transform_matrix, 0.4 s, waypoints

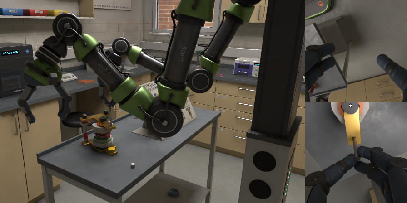R 521 61 243, 0 -8 -100, -33 -94 8, 0, tips 0 -6 146, 12 10 147, -12 4 145. L 388 459 333, 0 0 -100, 40 91 0, 60, tips 0 39 145, 12 -38 146, -12 -38 147. Base. Camera -229 887 590, 52 -80 -29, -83 -55 2
right matrix: 0.943 -0.334 -0.002 0.521 -0.333 -0.940 -0.080 0.061 0.025 0.076 -0.997 0.243; gripper: 0.000; thumb: 0.000 -0.006 0.146; index: 0.012 0.010 0.147; middle: -0.012 0.004 0.145
left matrix: -0.915 0.404 0.000 0.388 0.404 0.915 0.003 0.459 0.001 0.003 -1.000 0.333; gripper: 0.060; thumb: 0.000 0.039 0.145; index: 0.012 -0.038 0.146; middle: -0.012 -0.038 0.147
base: 0.000 0.000 0.000

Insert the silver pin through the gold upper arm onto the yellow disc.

right matrix: 0.943 -0.334 -0.002 0.520 -0.332 -0.939 -0.090 0.061 0.028 0.085 -0.996 0.188; thumb: 0.000 0.000 0.143; index: 0.012 -0.002 0.142; middle: -0.012 0.002 0.144
left matrix: -0.915 0.404 0.001 0.388 0.404 0.915 0.004 0.459 0.001 0.004 -1.000 0.333; middle: -0.012 -0.037 0.147
